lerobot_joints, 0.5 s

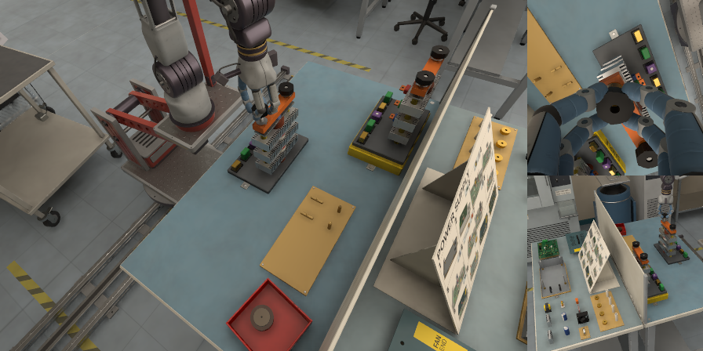R joints 13 1 107 0 72 -167, 714 -90 275, 0 0 -100, -90 43 0, 14, tips 19 -15 145, 18 15 145, -18 14 145, -18 -15 145. Torso joints 320. Camera 1057 -511 766, -37 44 -82, 83 56 -8
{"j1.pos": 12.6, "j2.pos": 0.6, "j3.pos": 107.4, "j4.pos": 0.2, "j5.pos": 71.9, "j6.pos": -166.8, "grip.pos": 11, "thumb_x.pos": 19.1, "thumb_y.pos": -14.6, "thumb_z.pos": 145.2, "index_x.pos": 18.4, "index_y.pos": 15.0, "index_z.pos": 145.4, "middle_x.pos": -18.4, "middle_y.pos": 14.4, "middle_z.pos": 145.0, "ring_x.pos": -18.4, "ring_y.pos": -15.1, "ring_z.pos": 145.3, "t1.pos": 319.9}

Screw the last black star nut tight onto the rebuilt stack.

{"j1.pos": 12.5, "j2.pos": 1.0, "j3.pos": 109.3, "j4.pos": 0.1, "j5.pos": 69.5, "j6.pos": -141.8, "grip.pos": 0, "thumb_x.pos": 18.3, "thumb_y.pos": -0.5, "thumb_z.pos": 139.1, "index_x.pos": 18.4, "index_y.pos": -7.0, "index_z.pos": 135.4, "middle_x.pos": -18.4, "middle_y.pos": -5.6, "middle_z.pos": 136.0, "ring_x.pos": -18.4, "ring_y.pos": 6.9, "ring_z.pos": 135.3, "t1.pos": 320.0}
